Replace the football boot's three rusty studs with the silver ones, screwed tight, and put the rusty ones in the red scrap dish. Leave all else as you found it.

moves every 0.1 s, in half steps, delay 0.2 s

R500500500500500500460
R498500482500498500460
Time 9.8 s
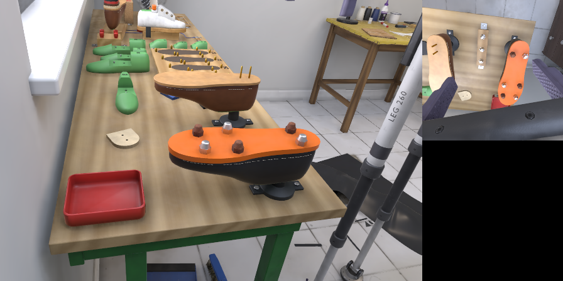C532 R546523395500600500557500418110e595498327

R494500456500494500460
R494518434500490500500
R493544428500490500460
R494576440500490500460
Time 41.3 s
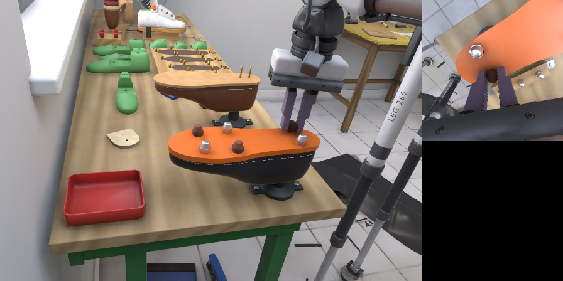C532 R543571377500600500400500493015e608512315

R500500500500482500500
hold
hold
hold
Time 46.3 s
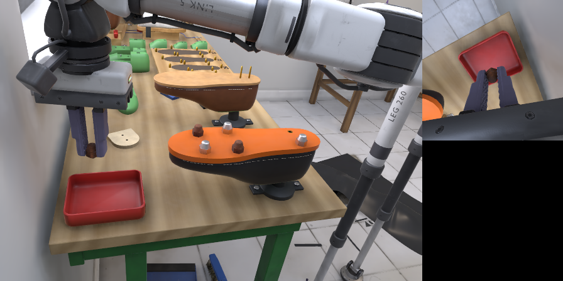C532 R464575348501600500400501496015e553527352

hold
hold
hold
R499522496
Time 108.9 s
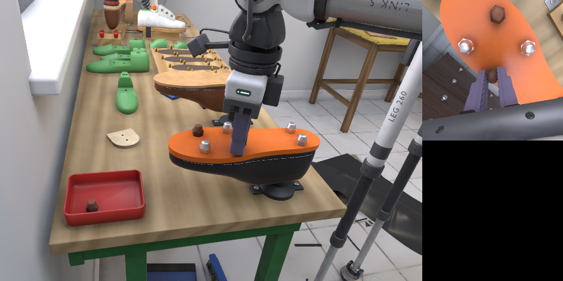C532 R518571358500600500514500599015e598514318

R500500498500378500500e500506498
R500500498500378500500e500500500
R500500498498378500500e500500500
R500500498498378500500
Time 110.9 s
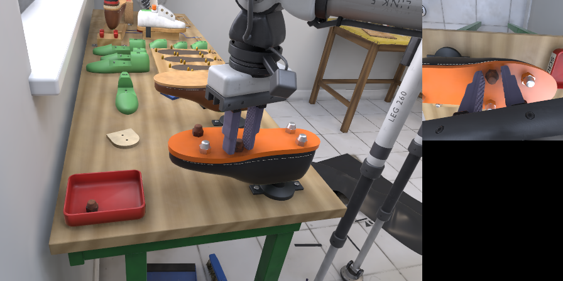C532 R518571358500600500410500457025e599513318

R500502500500616500500
R500500500500614500500e493534493
R500500500500614500500
R500500500500614500500
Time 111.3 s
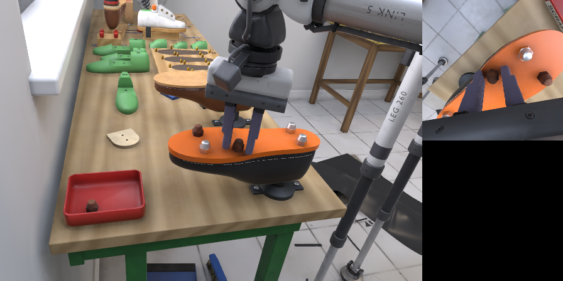C532 R518571358500600500406500534025e597519316

R500500500498616500500
R500500500498616500500
R500500502500616500500
R500502500500614498500
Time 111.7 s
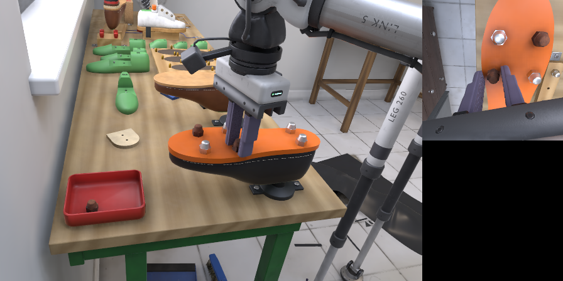C532 R518571357500600500457500590025e596525315

R500500500500614500500e500500500
R500500500500614500500
R502500500500614500500
R500500500500616500500
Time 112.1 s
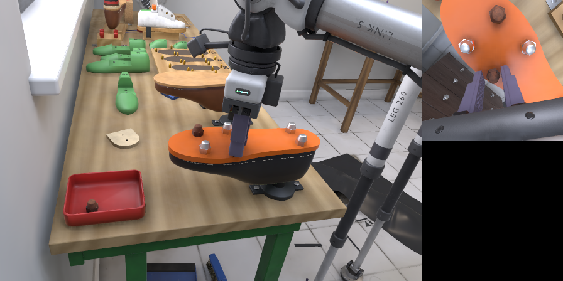C532 R518571358500600500534500594025e595528315

R500500500500616498500e502486502
R500500500500616498500
R500498500500610500500
R498500500500590500500
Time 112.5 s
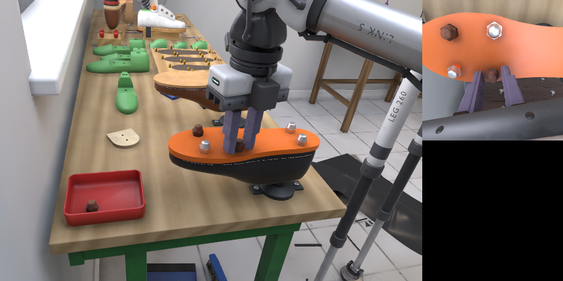C532 R518571358500600500591500541025e595529315

R500500500500566500482
R500500500500542500500
R500500500500524500500
hold
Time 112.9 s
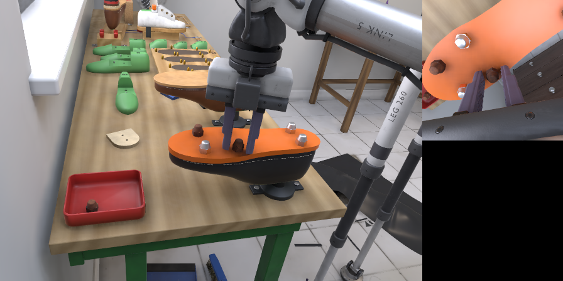C532 R518571358500600500598500479025e595529315

hold
R500500500500500500500
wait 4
R500500500500456500500
R500500500500410500500
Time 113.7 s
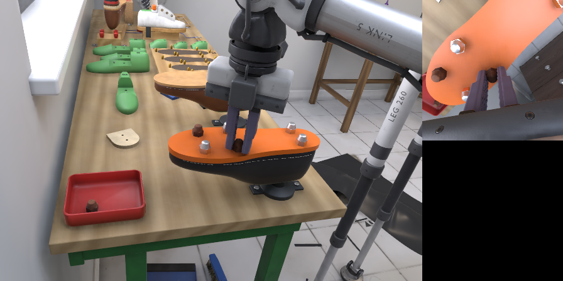C532 R518571358500600500595500469015e595530314

R500500500500384500500
R500500500500382500500
R500500500500380500500
R500500500500380500500
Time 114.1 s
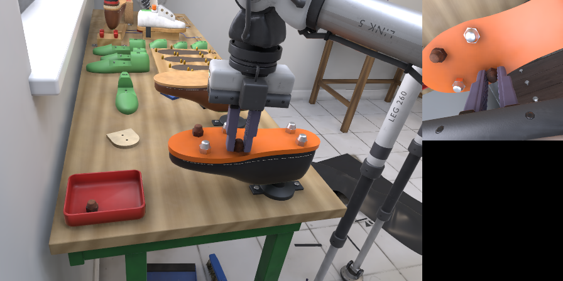C532 R518571358500600500599500517015e596527315

R500500500500382500500
R500500500500382502500
R500500498500382502500
R498500498500382500500
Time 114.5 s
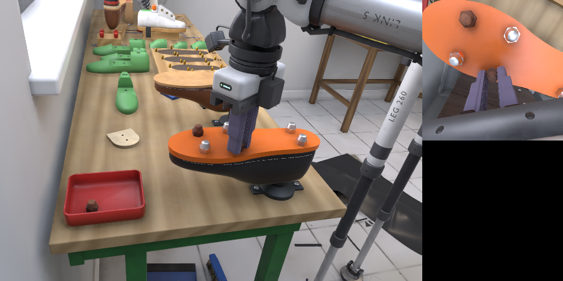C532 R518571358500600500555500583015e597522316

R498500498500382500500
R498500498498380500500e505472507
R498500498498380500500e502494502
R500500498498382500500
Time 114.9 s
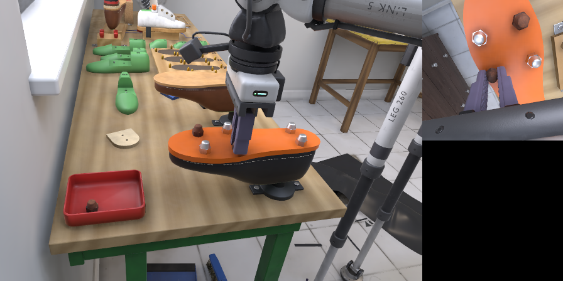C532 R518571358500600500478500597015e598515317

R500500498500382502500e502504498
R499500496498382502500e502502498
R499500496500380500500
R499500496500384500500e498504500
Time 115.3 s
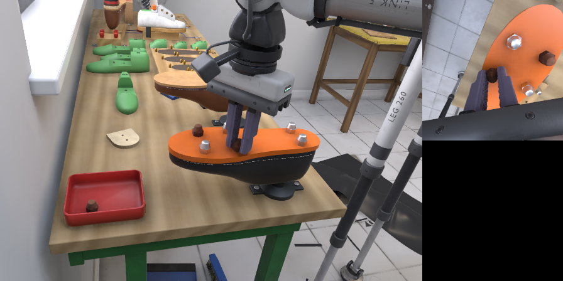C532 R518571358500600500414500550015e598514318

R499500496498402500500e498512496
R499500496498424500500
R499492496498456500500
R502486498
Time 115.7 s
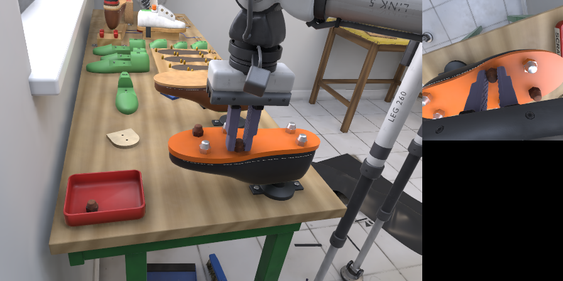C532 R518571358500600500403500476015e598515317

hold
R500496500500500500500
hold
hold
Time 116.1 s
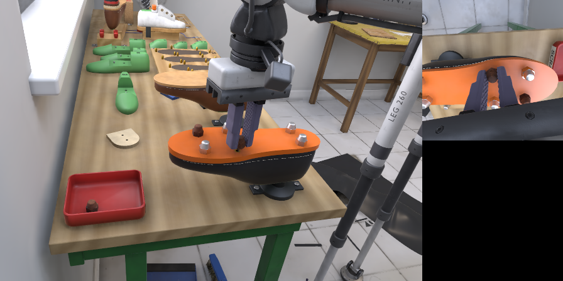C532 R518569357500600499409500458015e599513318

hold
R498480500
R490460499500502500500
R459452495500506500500
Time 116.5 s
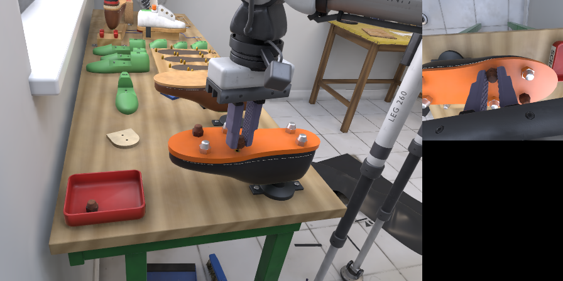C532 R518569358500600500409500457015e598513318

R427462493500512500500
R404478492500514500500
R398492493500516500500
R398504491498516500500
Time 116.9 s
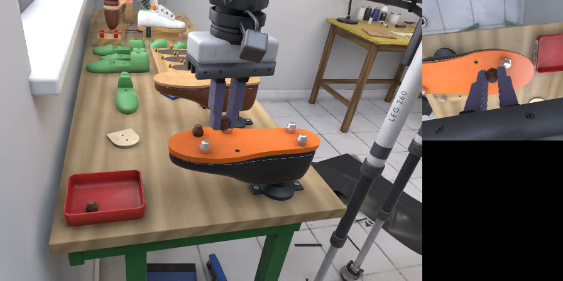C532 R508561357500600500407500463015e593511321

R398512491498516502500
R402526490498514502500
R406540492498514502500
R420560492498516502500
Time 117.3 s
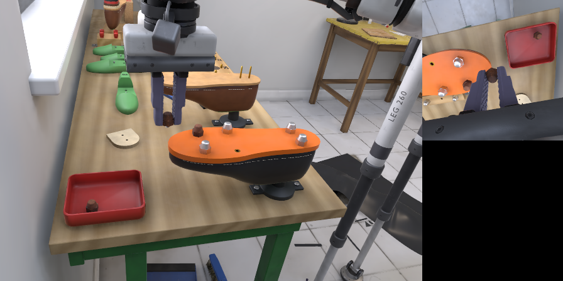C532 R488562355501600500404501473015e576514331

R437574494498516502500
R461578495500516500500
R477568497500514500500
R492544497500510500500
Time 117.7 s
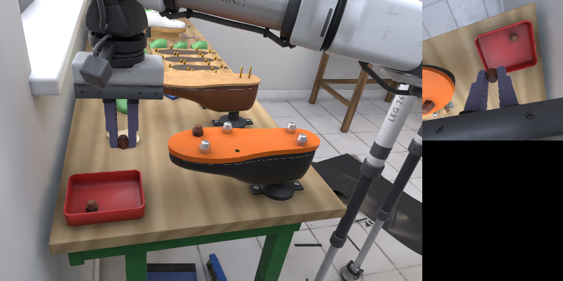C532 R473574354500600500402500483015e563522340

R498518500
hold
hold
hold
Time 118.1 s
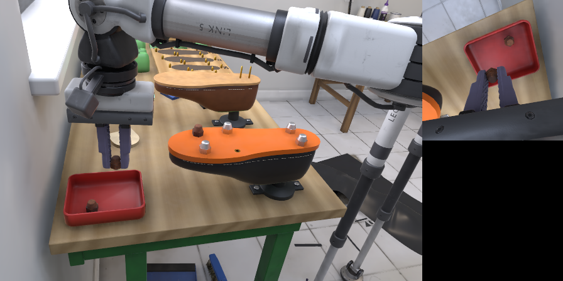C532 R472581354500600500401500488015e560527341

R500520500
R500544500
R500564498
R500568498
R502556500
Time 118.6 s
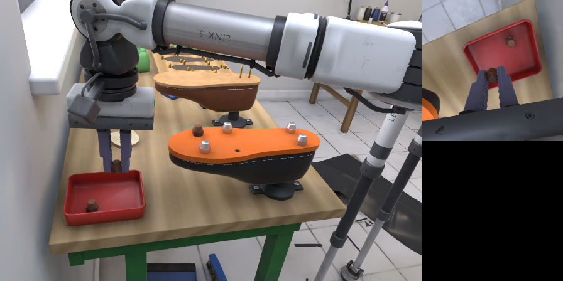C532 R472585354500600500401500488015e561529341

R500540500500500502500
R500522500
R500514500500500500510
R500506500500500500506
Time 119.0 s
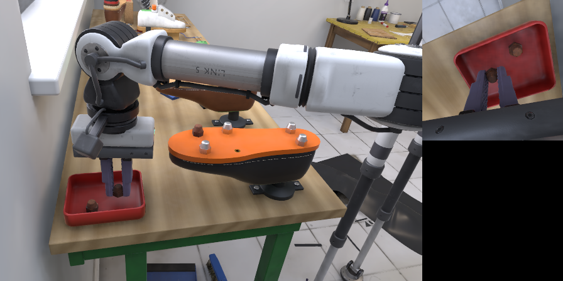C532 R472596354500600500401500488015e561534340

hold
hold
hold
hold
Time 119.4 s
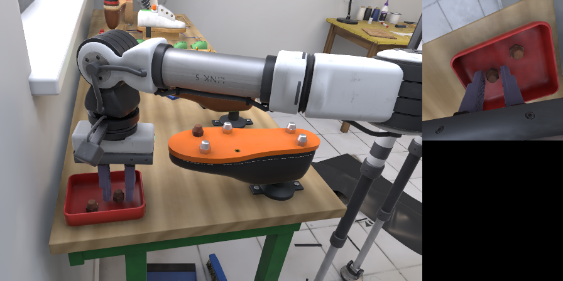C532 R472598354500600500401500488025e561535339

hold
hold
R500472500
R502440502500502500500
R507408507500512500500
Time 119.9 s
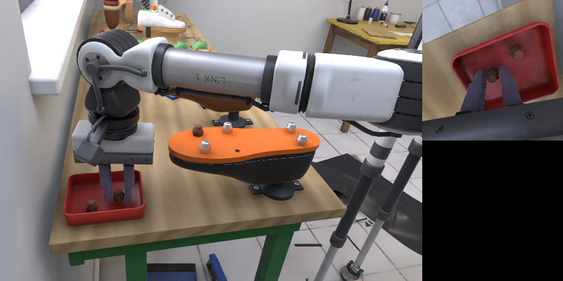C532 R472598354500600500401500488021e561535339

R516396514500524500504
R530396530500532500500
R548406546500532500500
R564428562500532498500
